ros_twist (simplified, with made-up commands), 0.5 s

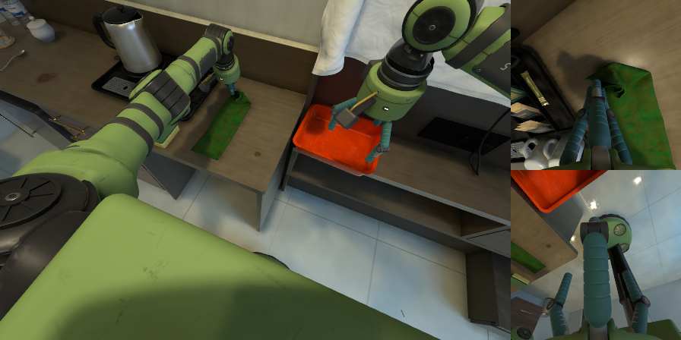R 450 -60 233, 0 0 -100, 0 -100 0, 102. L 671 367 39, 27 7 -96, 3 -100 -6, 4. Camera 110 26 587, 45 19 -87, 40 -92 0

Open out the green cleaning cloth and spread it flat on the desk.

right_twist: {linear: {x: 0.000, y: 0.000, z: 0.000}, angular: {x: 0.00, y: 0.00, z: 0.00}}
right_gripper: {position: 0.102}
left_twist: {linear: {x: 0.000, y: 0.000, z: 0.000}, angular: {x: 0.00, y: 0.00, z: 0.00}}
left_gripper: {position: 0.000}
